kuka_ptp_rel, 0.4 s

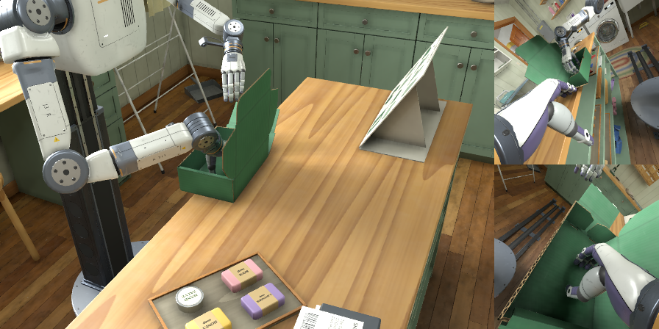R joints 19 19 -53 100 50 -66 -40, 374 33 817, 0 0 -100, 2 100 0, 48, tips 15 16 124, 21 78 125, 4 80 125, -13 82 122, -28 83 109. L joints -64 51 30 113 120 -54 -99, 228 360 888, 13 -26 -96, -41 86 -29, 96, tips 15 11 123, 21 -105 124, 4 -106 126, -13 -107 122, -28 -105 102. Torso joints 801. Base. Camera 996 -985 1624, -39 74 -55, 89 45 -3

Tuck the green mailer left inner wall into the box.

R: PTP_REL {A1 -0.09, A2 0.00, A3 -0.04, A4 -0.27, A5 0.03, A6 0.27, A7 -0.24}
R: GRIP(51.2)
L: PTP_REL {A1 17.77, A2 2.10, A3 -7.30, A4 -12.48, A5 -0.32, A6 -14.51, A7 -2.79}
L: GRIP(70.1)
L: SET_thumb({thumb_x 0.3, thumb_y -18.4, thumb_z 1.0})
L: SET_index({index_x 0.2, index_y 17.8, index_z 0.9})
L: SET_middle({middle_x 0.0, middle_y 16.9, middle_z -0.9})
L: SET_ring({ring_x 0.1, ring_y 17.8, ring_z 0.2})
L: SET_little({little_x 0.0, little_y 11.8, little_z 5.9})
SET_torso({t1 2.0})
